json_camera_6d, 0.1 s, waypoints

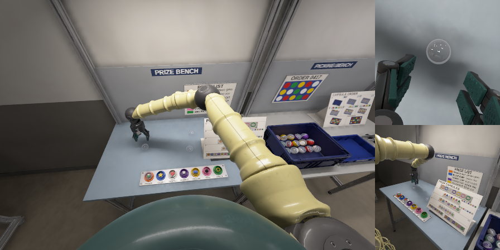R -339 94 938, 0 70 71, -100 6 -6, 72. Base. Camera 826, 0 -70 -71
{"arm": {"position": [-0.339, 0.094, 0.938], "rotation": [0.088, 0.711, -0.697, -0.996, 0.064, -0.061], "gripper": 0.072}, "base": [0.000, 0.000, 0.000]}

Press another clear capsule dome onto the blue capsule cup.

{"arm": {"position": [-0.339, 0.094, 0.939], "rotation": [0.088, 0.715, -0.694, -0.996, 0.063, -0.061], "gripper": 0.072}, "base": [0.000, 0.000, 0.001]}
